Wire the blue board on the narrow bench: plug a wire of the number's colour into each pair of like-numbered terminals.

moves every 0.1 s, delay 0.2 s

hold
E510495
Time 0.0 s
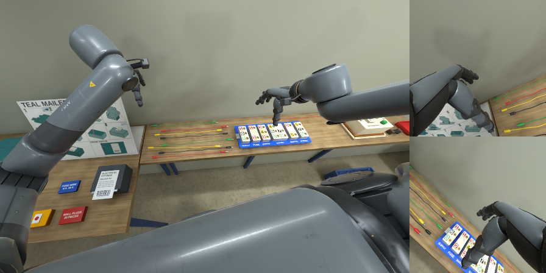C556 R562600348499600499472501596096t517487622i529606624m506607625r482607621e598494263 L440585357500600500527500404096t517513622i529394623m506393625r482393621e396578269 E485556

E531483
E553472
E560468
E545475
hold
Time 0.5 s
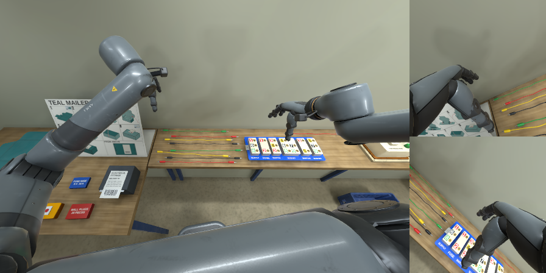C552 R577601338499600499486500599096t517487622i529606624m506607625r482607621e601495248 L457587363500600500514500401096t517513622i529394623m506393625r482393621e401580283 E493552

hold
hold
hold
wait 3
R500504500e500505500 L500504500e500505500
R500513500e500513500 L500512500e500513500
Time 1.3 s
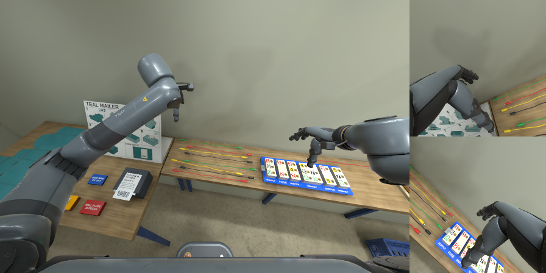C548 R589602327499600499498501600096t517487622i529606624m506607625r482607621e603496236 L473588367500600500502500400096t517513622i529394623m506393625r482393621e408581294 E500548

R500520500e500520500 L500520500e500520500
R500522500e499521500 L500522500e500522500
R500518500e498518500 L500519500e500519500
R500511500e498511499 L500511500e500512500
hold
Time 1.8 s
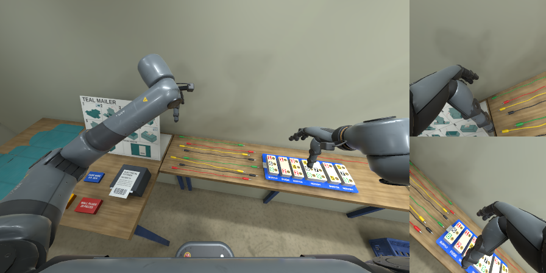C548 R589602327499600499498501600096t517487622i529606624m506607625r482607621e603495236 L473588367500600500502500400096t517513622i529394623m506393625r482393621e408580293 E500548

hold
hold
hold
hold
Lm500501500
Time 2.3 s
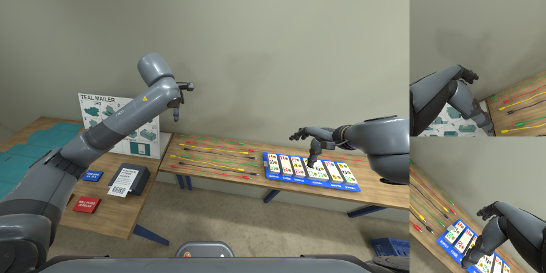C548 R589602327499600499498501600096t517487622i529606624m506607625r482607621e603496236 L473588367500600500502500400096t517513622i529394623m506393625r482393621e408581294 E500548

Lm500515500r501508501
Lm500547486r503537497
Li500501500m500555466r505562472
Lm500541455r504554453
Lm500518465r501527452
Lm500505483
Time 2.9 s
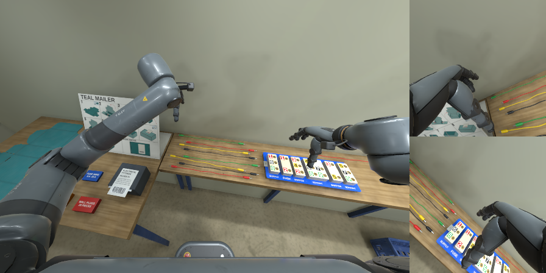C548 R589602327499600499498501600096t517487622i529606624m506607625r482607621e603496236 L473588367500600500502500400079t517513622i529395624m506439610r486433615e408581294 E500548

Lr500500490
Lr500499497
Rm500499500
Rm500485500r501492501 Lr500500499
Rm500453486r503463497
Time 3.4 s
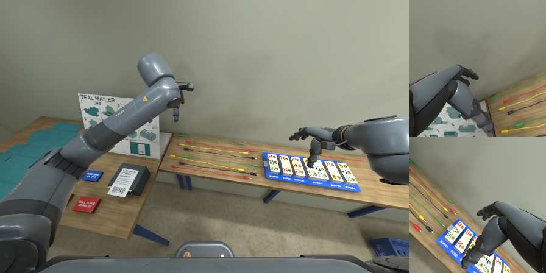C548 R589602327499600499498501600096t517487622i529606624m506607625r482607621e603496236 L473588367500600500502500400070t517513622i529395624m506456575r487460567e408581294 E500548

Ri500499500m500445466r505438472
Rm500459455r504447451
Rm500482465r501473456
Rm500495483r500494476
Rr500498492
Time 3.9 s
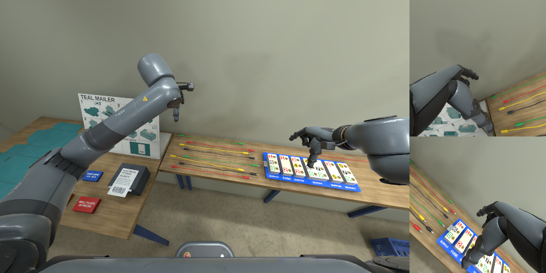C548 R589602327499600499498501600072t517487622i529605624m506547585r487541584e603496236 L473588367500600500502500400070t517513622i529395624m506456575r487460567e408581294 E500548

Rr500500495
Rr500501496
R500500501
R499501503501501501500
R498502506502502502500
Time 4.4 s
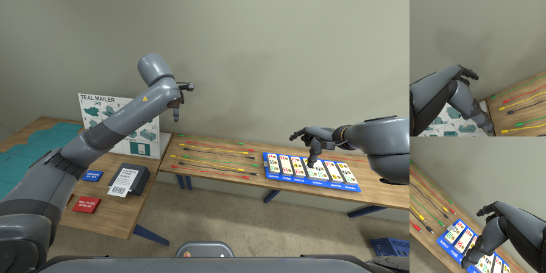C548 R589602327499600499498501600071t517487622i529605624m506544575r487540567e603496236 L473588367500600500502500400070t517513622i529395624m506456575r487460567e408581294 E500548

R497502508503503502500
R497503510503504503500
R495503513504505504500
R494504516505506505500
R492505517505507505500
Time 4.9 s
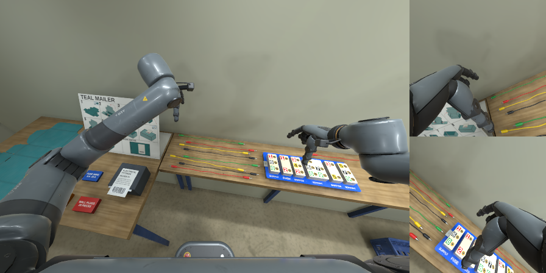C548 R588603331495600504503496600071t517487622i529605624m506544575r487540567e608500236 L473588367500600500502500400070t517513622i529395624m506456575r487460567e408581294 E500548

R490505519505508506500
R488505520506508507500
R485505521506508508500
R482505523506509508500
R480505524506510509500
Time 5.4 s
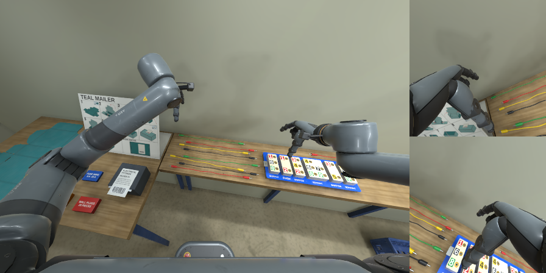C548 R582606341485598514517488598071t517487622i529605624m506544575r487540567e620515240 L473588367500600500502500400070t517513622i529395624m506456575r487460567e408581294 E500548

R477505523506511510500
R475505522505512510500e511549523
R471504521504512511500e506548526
R469504520504512511500
R468506518504513511500
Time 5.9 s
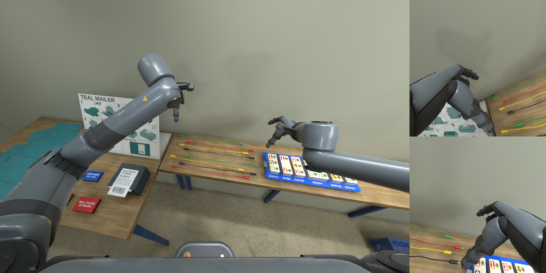C548 R569608354472592527539485591071t517487622i529605624m506544575r487540567e629540250 L473588367500600500502500400070t517513622i529395624m506456575r487460567e408581294 E500548

R466505515503513511500
R464504512502513511500
R463503509502514510500
R461501506502513510500
R460499503501513510500
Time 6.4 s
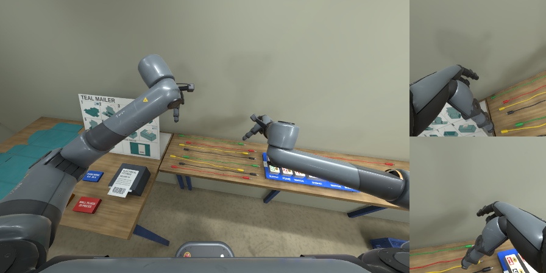C548 R551611362462584539562492578071t517487622i529605624m506544575r487540567e625567265 L473588367500600500502500400070t517513622i529395624m506456575r487460567e408581293 E500548

R461498500501512510500
R462496498501511509500
R463495496500510508500e467529522
R465493494500509507500e466526519
R468493492500509507500
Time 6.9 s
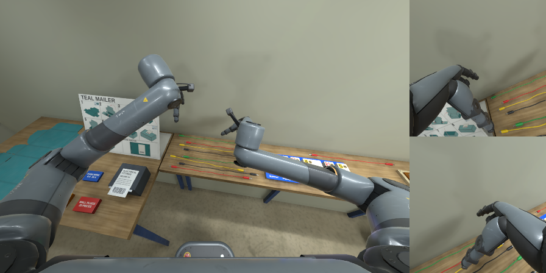C548 R530609363458576550579503562071t517487622i529605624m506544575r487540567e610586279 L473588367500600500502500400070t517513622i529395624m506456575r487460567e408581293 E500548

R471492491501508506500
R474492491501507505500
R478493492500505504500
R482494493500504504500
R486495493500503503500
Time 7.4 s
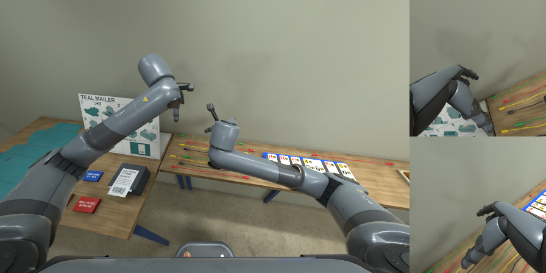C548 R514605359458571556586512549071t517487622i529605624m506544575r487540567e593596288 L473588367500600500502500400070t517513622i529395624m506456575r487460567e408581294 E500548

R490496494500503502500
R494497496
R497499499
hold
R500500500
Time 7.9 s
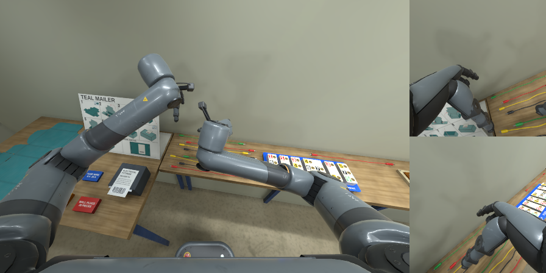C548 R509602356458569558588516545071t517487622i529605624m506544575r487540567e585599290 L473588367500600500502500400070t517513622i529395624m506456575r487460567e408581294 E500548

hold
Lt500499500i500503501
L497501497501501502500t500494502i499512502
L494504493502504504500t500488502i498516499
L488507488504507507500t500486501i499513497
L483509484505509510500t500490499i499510490
L478512480507511512500t500492494i499511486
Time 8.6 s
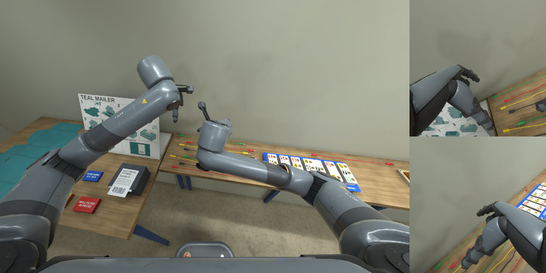C548 R509602356458570558588516545071t517487622i529605624m506544575r487540567e585599290 L472589366497600502499502400058t517507624i528407625m506456575r487460567e407581292 E500548

L475514477508513514500t500489486i499511488
L474516474508514516500t500489486i499510494
L474516474508515517500t500490489i499510498
L475515476508514515500t500490496i499510500
L478513479507512513500t500490499i500505500
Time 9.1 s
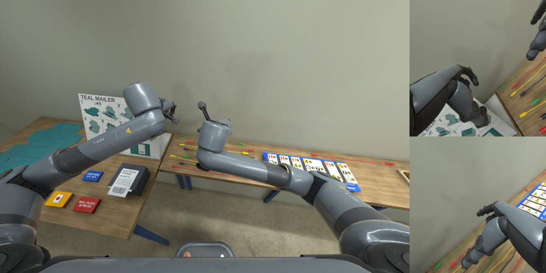C548 R509602356458570558588516545071t517487622i529605624m506544575r487540567e585599290 L460595355476595517476511404030t517487612i527425609m506456575r487460567e393581278 E500548

L483510484505509510500i500501500
L488507489503506507500t501494498i500507497m500500498r500500499
L494504494502504504500t500502499i500502500m500500499r500500501
L498502498t500499500r500500501
Lt499498501m500500501
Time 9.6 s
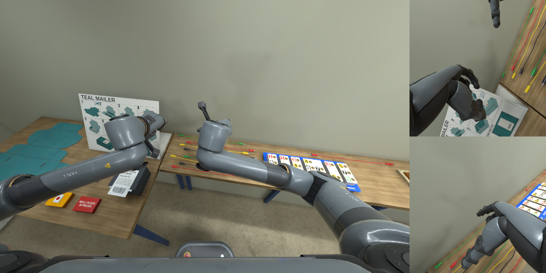C548 R509602356458569558588516545071t517487622i529605624m506544575r487540567e585599290 L449601346461586534455514412012t518474608i526435608m506456575r487460566e381575260 E500548

L500500500t500496500
Lt501493498i500507497m500500499r500500498
Lt500499500i500499500m500501500r500500499 B500500498
Lm500500501 B500500493
Li500496502m500500501r500500501 B500500485
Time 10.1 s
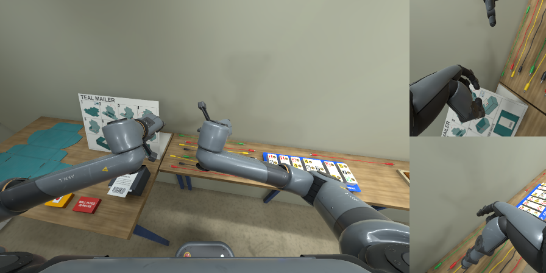C548 R509602356458570558588516545071t517487622i529605624m506544575r487540567e585599290 L448601345460585535453514413007t517471607i525437608m506456575r487460567e381574258 E500548

B500500477
R502500500 B500500470
B500500464
L501500500 B500500458
B500500453
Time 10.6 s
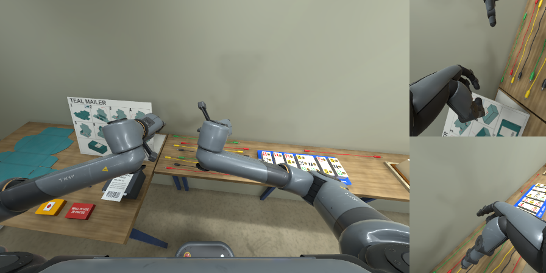C548 R509602356458570558588516545071t517487622i529605624m506544575r487540567e585599290 L449601345460585535453514413009t517472608i526435609m506456575r487460567e381574258 E500548

R501500500 B500500448
B500500442
L501499500 B500500437
B500500432
L501500500 B500500427
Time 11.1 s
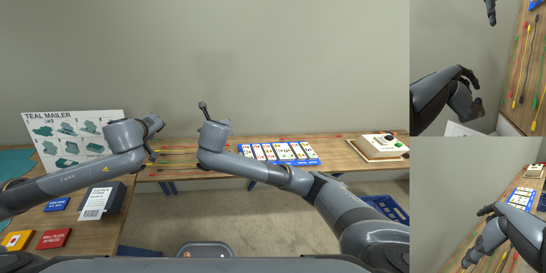C548 R509602356458570558588516545071t517487622i529605624m506544575r487540567e585599290 L449601345460585535453514413009t517472608i526435609m506456575r487460567e381574258 E500548

B500500424
B500500421
B500500418
R501499499500501500500 B500500416
B500500414
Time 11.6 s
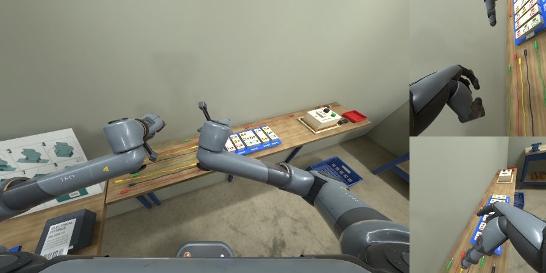C548 R509603356458570558588516545071t517487622i529605624m506544575r487540567e585599290 L449601345460585535453514413009t517472608i526435609m506456575r487460567e381574259 E500548

B500500413
R500500500 B500500413
B500500414
B500500415
B500500415
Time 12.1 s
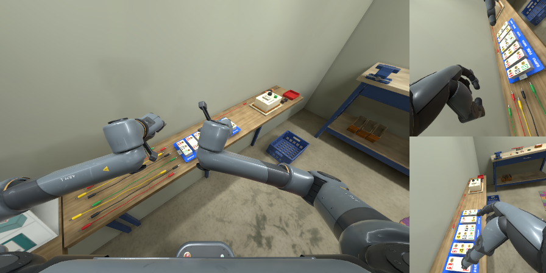C548 R509602356458570558588516544071t517487622i529605624m506544575r487540567e585599290 L449601345460585535453514413009t517472608i526435609m506456575r487460567e381574259 E500548

B500500417
B500500419
B500500422
B500500426
B500500431
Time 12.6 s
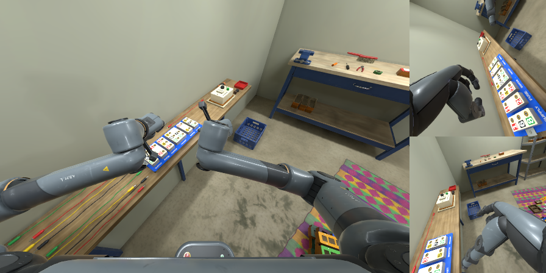C548 R509602356458570558588516544071t517487622i529605624m506544575r487540567e585599290 L449601345460585535453514413009t517472608i526435609m506456575r487460567e381574259 E500548

B500500435
B500500440
B500500446
B500500452
R499500500 B500500457
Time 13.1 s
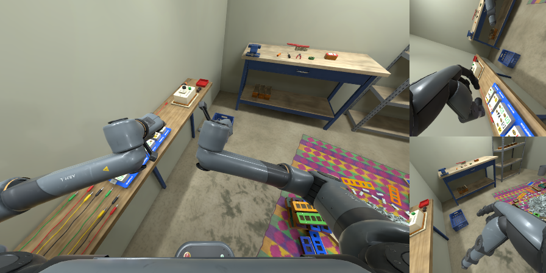C548 R509602356458570558588516544071t517487622i529605624m506544575r487540567e585599290 L449601345460585535453514413009t517472608i526435609m506456575r487460567e381574259 E500548

B500500463
L499500499 B500500470
B500500477
R499499499500499500500 B500500484
R498500499 L499500500 B500500490
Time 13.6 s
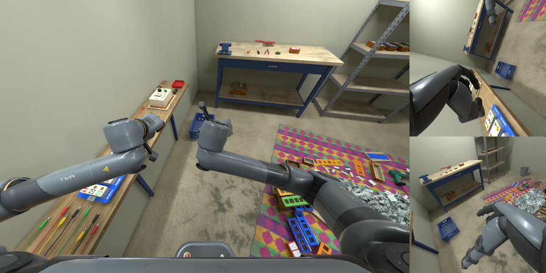C548 R509603356458570558588516544071t517487622i529605624m506544575r487540567e585599290 L449601345460585535453514413009t517472608i526435609m506456575r487460567e381574258 E500548

R499500500 B501500496
L499500500 B506500500
B515500501
B526500500
B536500500
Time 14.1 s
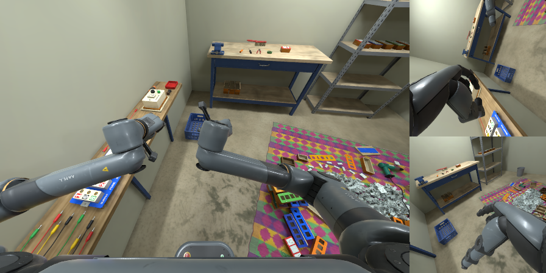C548 R509602356458569558588516545071t517487622i529605624m506544575r487540567e585599291 L448601345460585535453514413009t517472608i526435609m506456575r487460567e381574259 E500548

B544500500
L500501503 B551500499
B557500499
B563500499
B567500499
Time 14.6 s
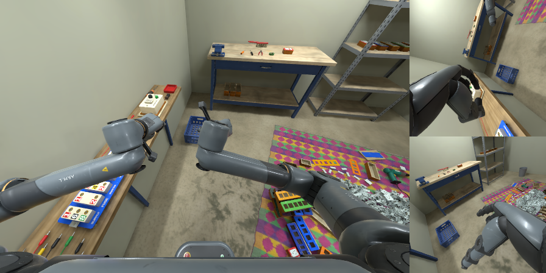C548 R509602356458570558588516545071t517487622i529605624m506544575r487540567e585599290 L448601345460585535453514413009t517472608i526435609m506456575r487460567e380574258 E500548

B569500499
B570500499
B568500499
B566500499
B563500499
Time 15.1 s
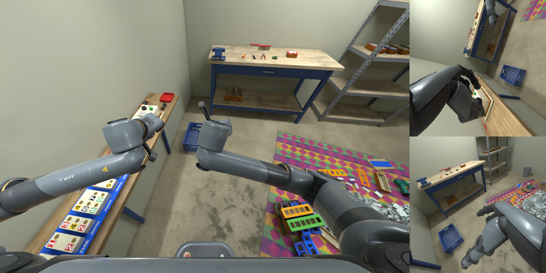C548 R509603356458570558588516545071t517487622i529605624m506544575r487540567e585599290 L448602345460585535453514413009t517472608i526435609m506456575r487460567e380574258 E500548

B559500499
B553500499
B544500499
B536500500
B527500500
